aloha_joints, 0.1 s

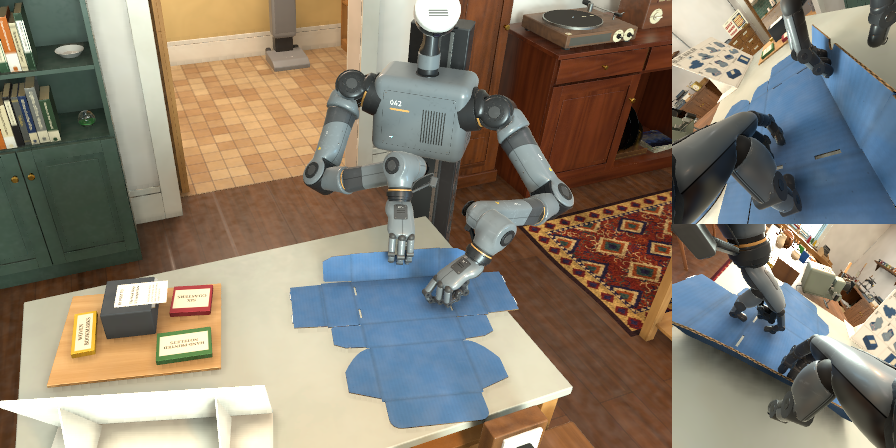R joints 46 12 -47 106 22 -98 48, 530 83 860, -6 -3 -100, 94 33 -6, 40, tips 17 18 124, 26 75 124, 6 75 125, -15 75 121. L joints 27 48 -21 104 62 -71 -9, 608 220 802, 1 0 -100, -74 68 -1, 27, tips 18 -16 107, 27 -75 108, 6 -44 75, -13 -40 67. Torso joints 530. Base. Camera 1755 354 1829, -76 -28 -58, -35 93 1
[0.473, 0.832, -0.361, 1.822, 1.075, -1.235, -0.152, 0.28, 0.018, -0.016, 0.107, 0.027, -0.075, 0.108, 0.006, -0.044, 0.075, -0.013, -0.040, 0.067, 0.808, 0.216, -0.824, 1.853, 0.377, -1.708, 0.842, 0.42, 0.017, 0.018, 0.124, 0.026, 0.075, 0.124, 0.006, 0.075, 0.125, -0.015, 0.075, 0.121, 0.530, 0.000, 0.000, 0.000]

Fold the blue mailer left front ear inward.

[0.471, 0.824, -0.375, 1.807, 1.064, -1.226, -0.154, 0.31, 0.017, -0.016, 0.109, 0.027, -0.081, 0.111, 0.006, -0.044, 0.075, -0.013, -0.040, 0.067, 0.810, 0.215, -0.820, 1.846, 0.386, -1.713, 0.838, 0.41, 0.017, 0.018, 0.124, 0.026, 0.075, 0.124, 0.006, 0.075, 0.125, -0.015, 0.075, 0.122, 0.529, 0.000, 0.000, 0.000]
